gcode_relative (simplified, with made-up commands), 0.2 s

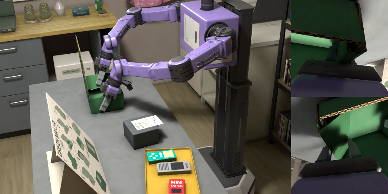R 596 -100 62, 42 17 -89, 1 98 19, 51. L 614 112 27, 49 -2 -87, 3 100 0, 24. Base. Camera 808 1725 923, -21 -86 -47, -96 27 -5

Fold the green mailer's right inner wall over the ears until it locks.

T1 G91 G1 X0.2 Y0.2 Z-1.1 A-0.5 B0.2 C0.0 S47.8
T2 G91 G1 X0.0 Y0.0 Z0.0 A0.0 B0.0 C0.0 S23.7
